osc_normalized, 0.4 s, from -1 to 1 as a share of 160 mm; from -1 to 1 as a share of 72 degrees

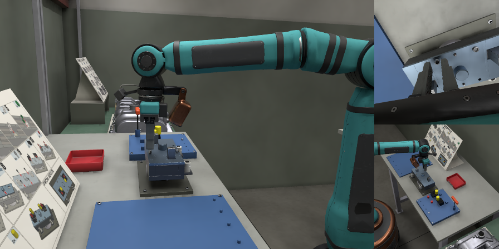R 603 -20 998, 0 0 -100, 14 -99 0, 18. Camera 450 753 1241, 7 -97 -23, -100 -8 3

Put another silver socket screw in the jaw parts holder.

[0.001, -0.002, -0.054, 0.000, 0.000, 0.000, 0.68]
